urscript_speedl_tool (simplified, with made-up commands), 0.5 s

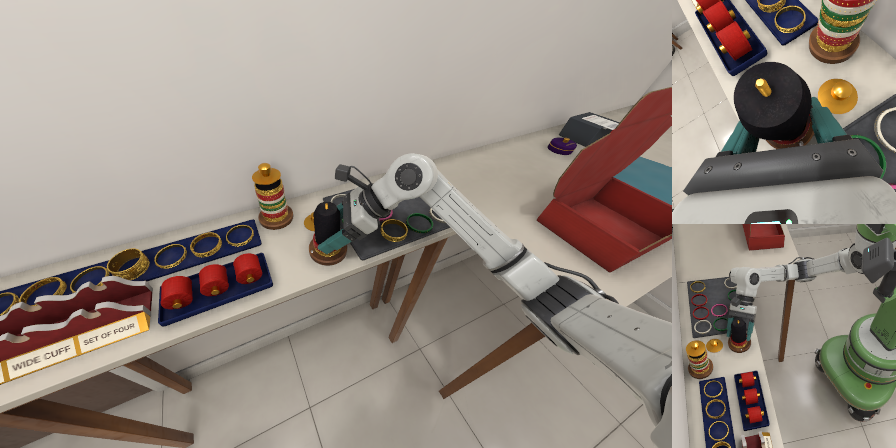R -21 417 373, -71 71 1, 1 0 100, 67. Base. Camera 1372, 0 72 70, 100 0 0

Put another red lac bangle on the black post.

speedl(in_tool([0.000, -0.001, 0.001, 0.00, 0.00, 0.00]), a=5)
rq_move(42)
set_base([0.000, 0.000, 0.000])
